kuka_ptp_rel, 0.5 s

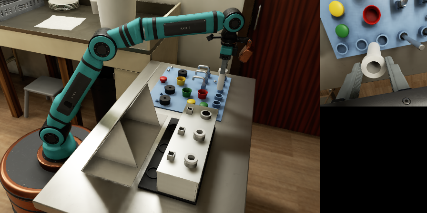R joints -17 27 54 0 98 16, 874 242 189, 0 0 -100, 0 100 0, 40. Base. Camera 914 -887 748, -23 78 -58, 95 31 3

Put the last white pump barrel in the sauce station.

PTP_REL {A1 7.08, A2 -2.55, A3 -0.31, A4 0.09, A5 2.82, A6 -6.58}
GRIP(29.8)
